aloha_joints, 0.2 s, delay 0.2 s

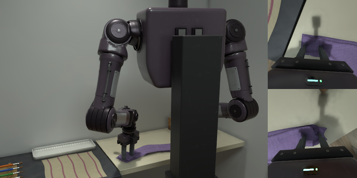R joints -18 8 -18 99 5 -75 37, 348 -159 17, 8 -3 -100, -37 -93 0, 43. L joints -20 16 -25 102 -1 -75 66, 311 143 18, 7 5 -100, 58 -82 1, 43. Torso joints 901. Base. Camera -888 384 601, 96 -22 -20, -23 -97 -1
[-0.347, 0.274, -0.443, 1.788, -0.026, -1.313, 1.152, 0.39, -0.309, 0.144, -0.314, 1.721, 0.081, -1.315, 0.639, 0.39, 0.901, 0.000, 0.000, 0.000]

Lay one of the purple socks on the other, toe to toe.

[-0.336, 0.379, -0.542, 1.921, 0.035, -1.381, 1.181, 0.39, -0.321, 0.244, -0.399, 1.892, 0.137, -1.395, 0.665, 0.39, 0.901, 0.000, 0.000, 0.000]
